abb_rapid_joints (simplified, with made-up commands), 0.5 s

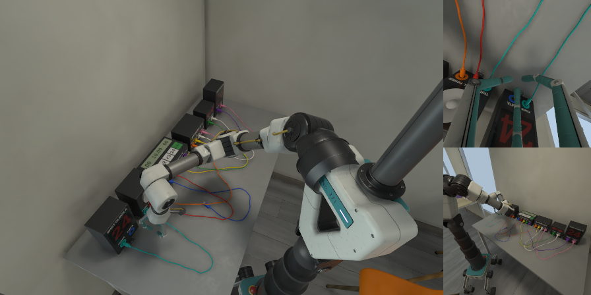R joints 23 42 -29 105 -144 96 156, 505 -260 87, 21 -11 -97, 58 81 4, 24, tips 0 -19 200, 16 9 199, -16 9 199. Torso joints 479. Base. Camera 370 202 1029, -17 -66 -73, -98 21 4
MoveAbsJ [23.3,42.1,-29.0,105.1,-143.9,95.6,156.3], v10, fine, tool0;
g_MoveTo 24.3;
Set_thumb [0.0,-18.7,199.7];
Set_index [16.2,8.9,199.3];
Set_middle [-15.9,9.2,199.4];
Set_torso [479.0];
Set_base [0.0,0.0,0.0];

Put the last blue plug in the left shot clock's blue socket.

MoveAbsJ [-0.1,57.1,-17.0,121.4,-137.7,85.9,167.2], v300, fine, tool0;
g_MoveTo 24.7;
Set_thumb [0.0,-18.6,199.7];
Set_index [16.2,9.0,199.6];
Set_middle [-15.8,9.3,199.5];
Set_base [0.0,0.1,0.0];
